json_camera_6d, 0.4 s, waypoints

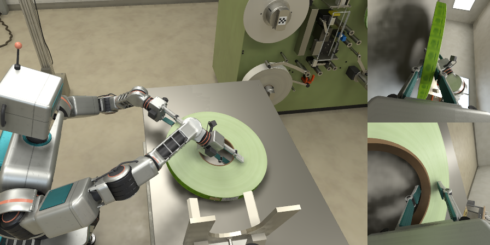R 214 163 1364, 71 53 46, 69 -40 -61, 53. L -4 19 1449, 80 54 -27, 17 -63 -76, 30. Camera 2045, 2 -72 -69
{"right": {"position": [0.214, 0.163, 1.364], "rotation": [0.139, -0.748, 0.649, 0.690, -0.397, -0.606], "gripper": 0.053}, "left": {"position": [-0.004, 0.019, 1.449], "rotation": [0.577, -0.557, 0.597, 0.173, -0.631, -0.756], "gripper": 0.030}}

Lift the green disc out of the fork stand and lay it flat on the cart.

{"right": {"position": [0.198, 0.146, 1.348], "rotation": [0.144, -0.745, 0.651, 0.715, -0.376, -0.589], "gripper": 0.074}, "left": {"position": [-0.004, 0.014, 1.446], "rotation": [0.567, -0.567, 0.597, 0.268, -0.558, -0.785], "gripper": 0.050}}
